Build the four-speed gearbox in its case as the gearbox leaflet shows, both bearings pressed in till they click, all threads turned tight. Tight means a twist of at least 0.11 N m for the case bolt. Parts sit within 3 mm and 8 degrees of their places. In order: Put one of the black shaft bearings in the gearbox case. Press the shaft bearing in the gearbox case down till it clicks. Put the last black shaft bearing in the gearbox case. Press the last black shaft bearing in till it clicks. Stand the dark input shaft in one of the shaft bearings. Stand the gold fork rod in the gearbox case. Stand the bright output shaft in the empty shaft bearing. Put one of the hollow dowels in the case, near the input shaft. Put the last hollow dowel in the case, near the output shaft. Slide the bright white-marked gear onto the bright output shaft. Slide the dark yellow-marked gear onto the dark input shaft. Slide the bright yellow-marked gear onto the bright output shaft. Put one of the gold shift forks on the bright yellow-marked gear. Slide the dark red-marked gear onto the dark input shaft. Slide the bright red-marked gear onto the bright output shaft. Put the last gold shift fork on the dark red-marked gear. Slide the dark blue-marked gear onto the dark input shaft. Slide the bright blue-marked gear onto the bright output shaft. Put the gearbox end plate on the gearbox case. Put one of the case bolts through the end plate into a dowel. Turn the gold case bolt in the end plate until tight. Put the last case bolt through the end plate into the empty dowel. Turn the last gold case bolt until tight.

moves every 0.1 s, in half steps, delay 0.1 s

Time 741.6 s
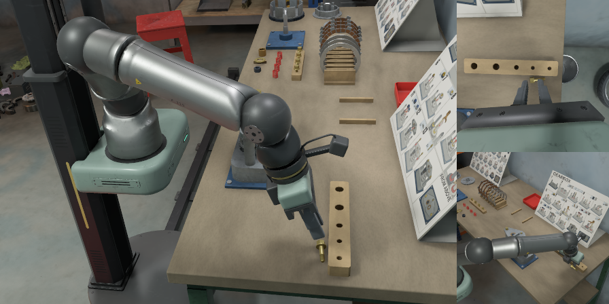C533 R526649411534594498494500400020e432578461

R502538501
R500528500501498498500
R500514500
R500504500500500500500
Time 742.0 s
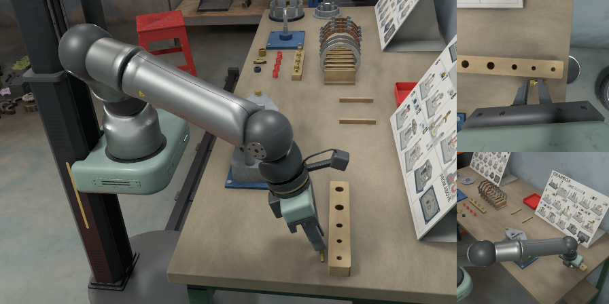C533 R527657412534594499497500400020e432581459

hold
hold
R500500500500500500480
hold
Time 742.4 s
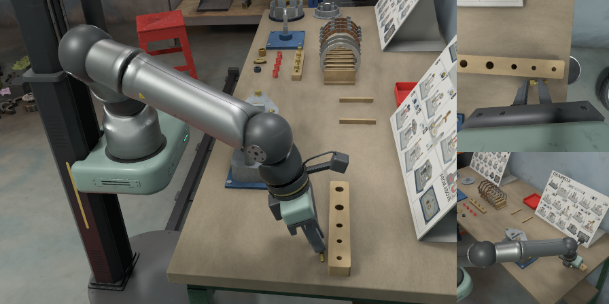C533 R527657412534594499497500400020e432581459

hold
hold
hold
hold
R497484501500502500500
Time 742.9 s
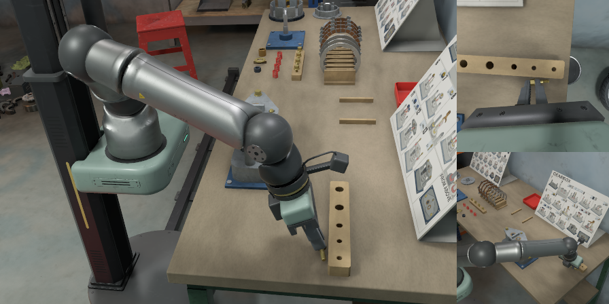C533 R527657412534594499497500400009e432581459

R496470502500504500500
R495470504500508500500
R494482506500510500500
R489490507500516500500e490482513
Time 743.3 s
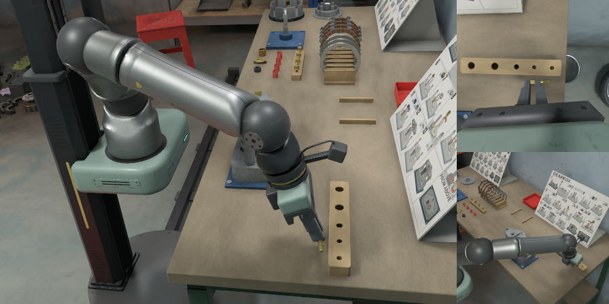C533 R526651413534594497492500400009e431577462

R484496512500524500500e488474521
R477506519500538500500e491458536
R472514525500548500500e498450547
R476516518500536500500
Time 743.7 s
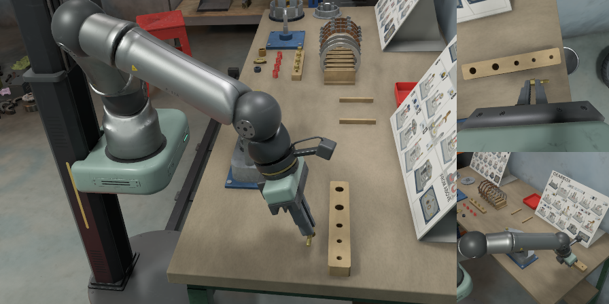C533 R521652417532594488465500406009e429569469

R487516511502518501500
R493518505502510501500
R498518503500506500500
R499510502
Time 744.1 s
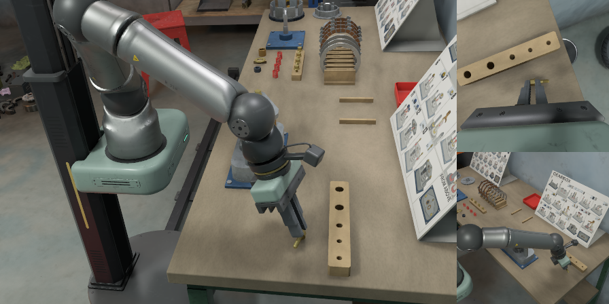C533 R519656418531594485455500410009e430566471

hold
hold
hold
R500500500500500500511
hold
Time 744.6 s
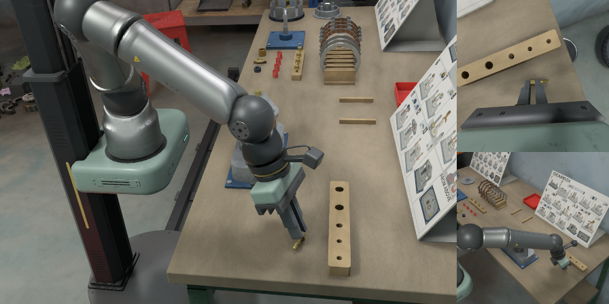C533 R519656418531594485455500410010e430566471

hold
hold
R500498500
R500484500501496503500
R500468500501488505500
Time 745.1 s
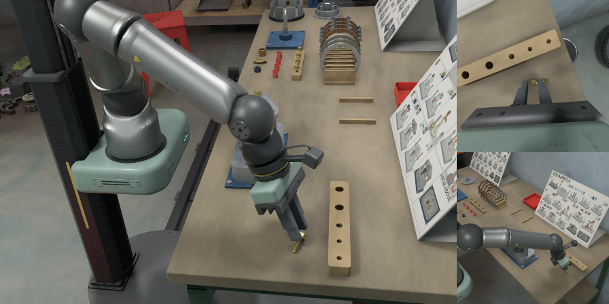C533 R519655418530594486456500410020e430566472

R499470497505472512500
R499484497507452520500
R502494497506440526500
R501498498501432531512e539546465
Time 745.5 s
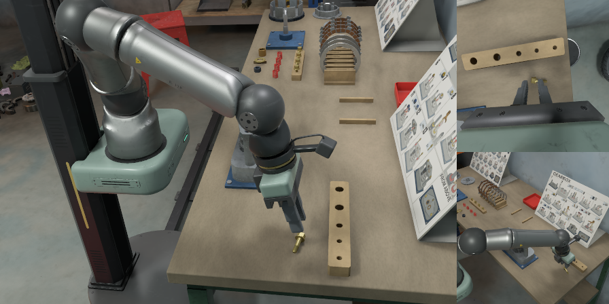C533 R519650418519598497488500401020e433572466

R499502497498430531500
R499502497495430532500
R501500498489430531500
R501500498486430529500
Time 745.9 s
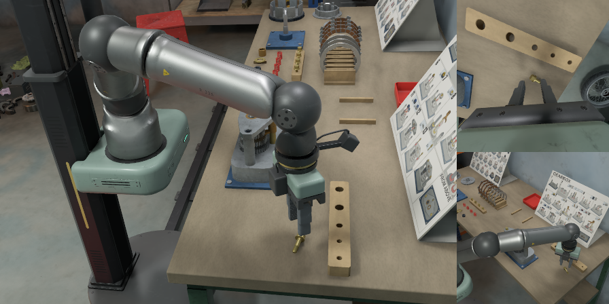C533 R519651417496600498541500409032e443579463

R498500499482430527500e526498508
R499500497480432523500
R499500497480442518500
R501500498483454513500
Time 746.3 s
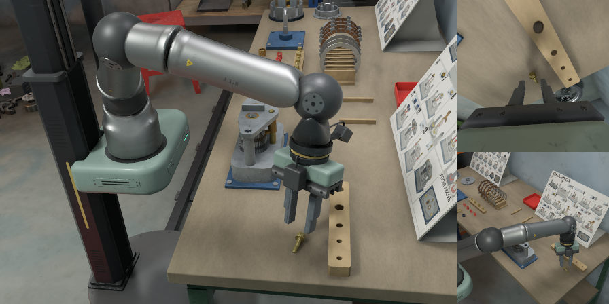C533 R519651417484596478580500440032e447577465

R500500500489468507500
R500500500493480505500
hold
R500500500498498499500
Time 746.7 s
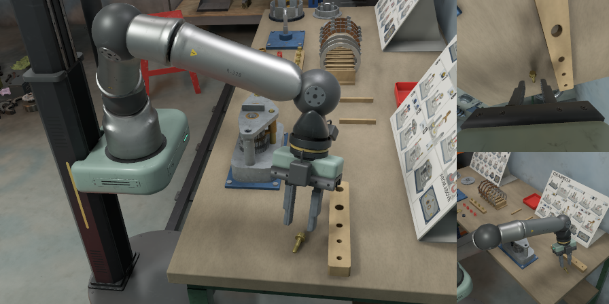C533 R519651417484594470589501455032e446575467

hold
R500500500500500500500
R500504500
R499512497
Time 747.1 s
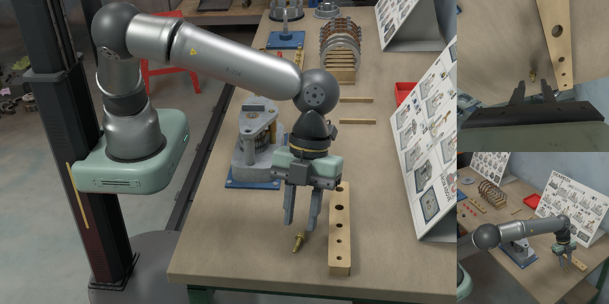C533 R519651417485594469589500455032e446575467

R499522495e500514488
R500528496
R499528497
R500524500
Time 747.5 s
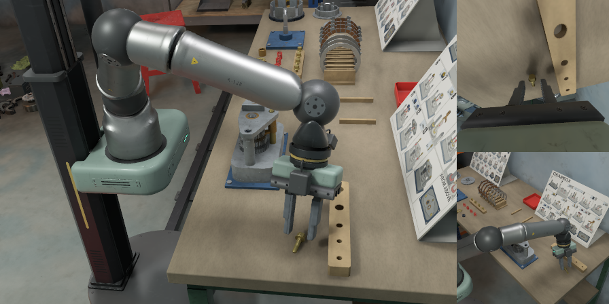C533 R519656416485594469589500455032e446577465

R500518500
hold
hold
R500500500500500500468
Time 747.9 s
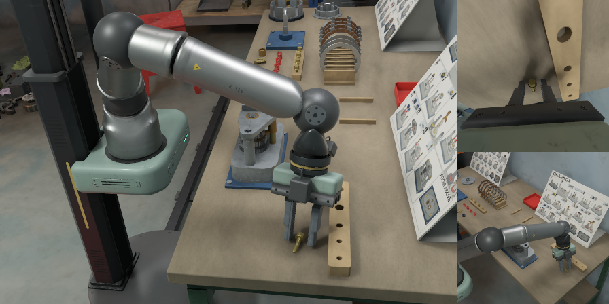C533 R519659416485594469589500455032e446578464

hold
hold
hold
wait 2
R498484503501498498500
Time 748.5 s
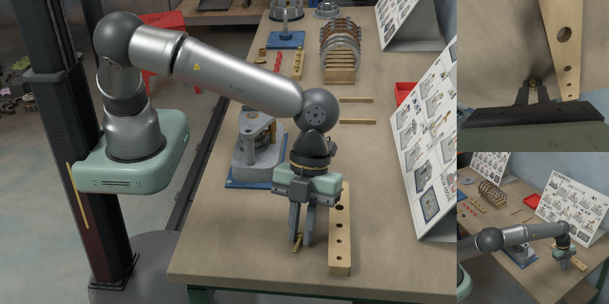C533 R519659416485594469589500455016e447578464

R498466508505498499500
R492454521516494493500
R486452536528488488500
R474446557542482483500e430492489
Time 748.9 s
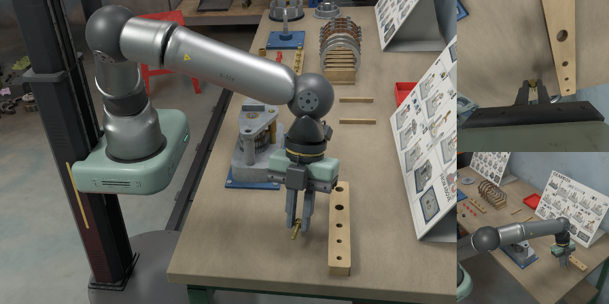C533 R517650421491597480592500460016e440574466

R471442574556478479500e421506480
R466438582565476480500e429518475
R466436587568472482500e444528470
R464436586571472486500e459540467
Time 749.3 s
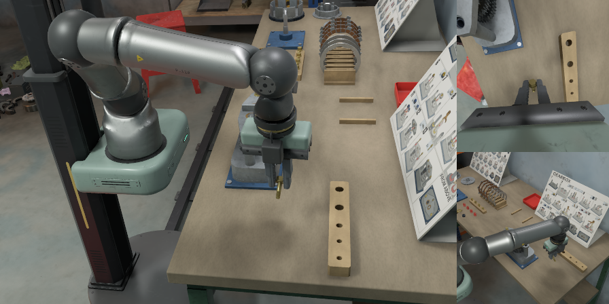C533 R510636438505597524598500478016e425577461

R465436588573472489500e474548464
R464436590573472494500e486552464
R464440586571472497500e494550466
R472460569558478499500
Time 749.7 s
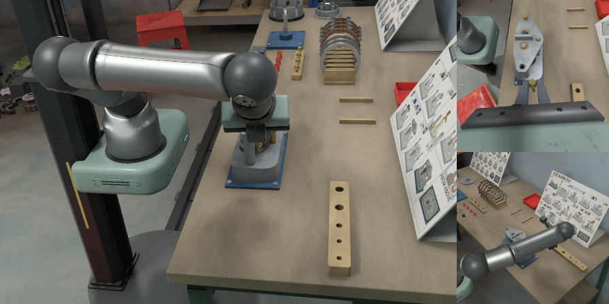C533 R502622457501571570600500499016e420586455

R481480549543484502500
R485492533529488503500
R491500523520492502500
R496502511511496502500
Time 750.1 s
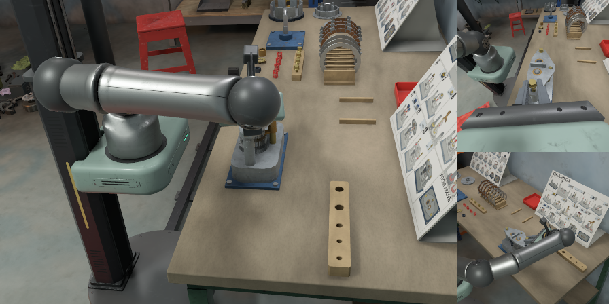C533 R499620465493552585600500508016e420592451

hold
R500500500
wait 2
R500506500
R502514501
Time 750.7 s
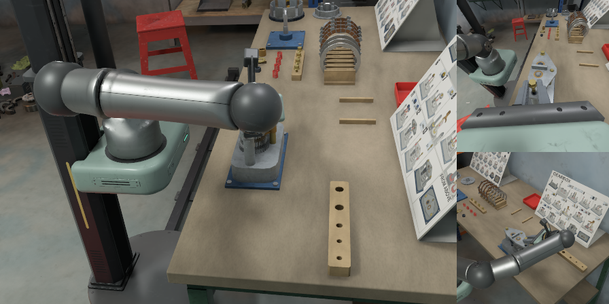C533 R499620466492551586600500509016e420593451

R502520501
R500522500
R498522499
R500520500
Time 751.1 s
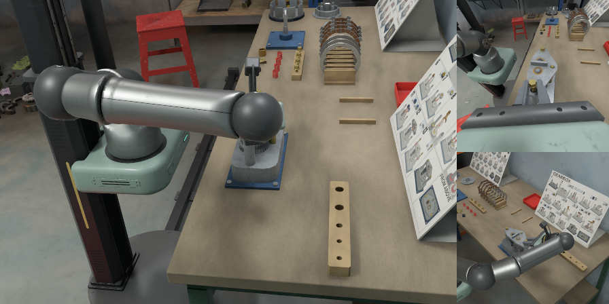C533 R499625466492551586600500509016e420595450

R500512500
R500504500
hold
hold
R500500500500500500517
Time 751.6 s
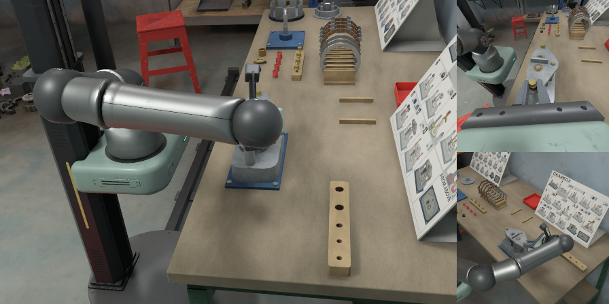C533 R499627466492551586600500509016e419595450

hold
hold
hold
R500498500494498499500
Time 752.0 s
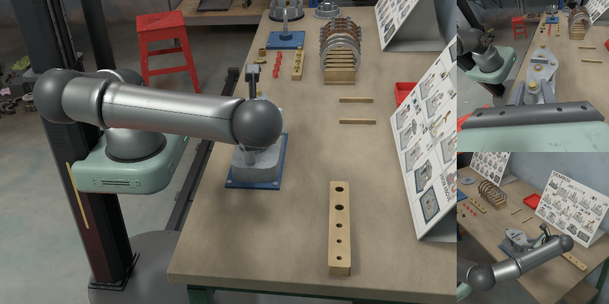C533 R499627466492551586600500509033e419595450

R500496500483494497500
R500494500470490496500
R500498500456488493500
R500502500445486491500
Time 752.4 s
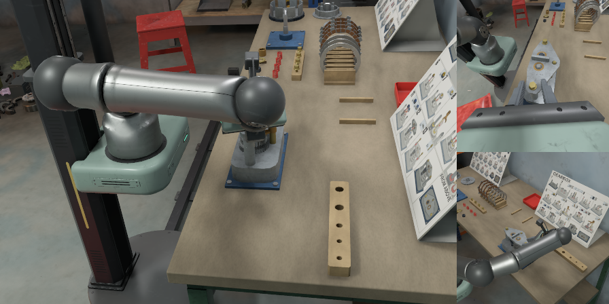C533 R499626466489569572599500515033e420587454

R499502497440482488500
R500502496437482485500e478436550
R499502497437482482500
R501502498441484482500
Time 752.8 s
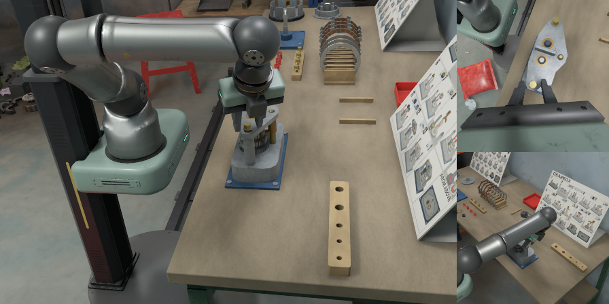C533 R499627465491595531596499529033e415573465

R501502498451486485500
R499502497465490489500
R500500500477492491500
R500500500488496493500
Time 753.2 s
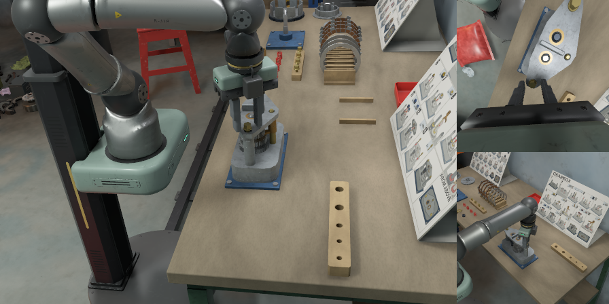C533 R499627465499600502593500537033e410565474

hold
R500500500500500500467
hold
hold
